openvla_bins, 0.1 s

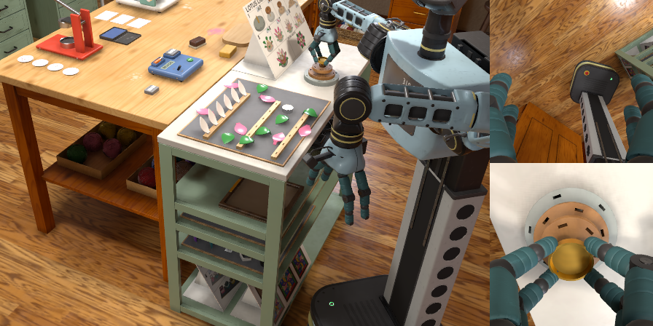R 299 -397 2218, -3 81 59, -84 -34 42, 24, tips 19 -21 131, 19 20 130, -19 20 130, -19 -21 131. L 183 66 1156, -3 81 59, -48 -53 70, 112, tips 19 66 131, 19 -66 131, -19 -66 131, -19 66 131. Base. Camera 1918, 3 -81 -59

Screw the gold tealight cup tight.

128 128 128 128 128 128 28 128 125 129 128 132 129 128 132 129 128 123 129 128 128 128 128 128 128 255 128 128 128 128 128 128 128 128 128 128 128 128 128 128 128
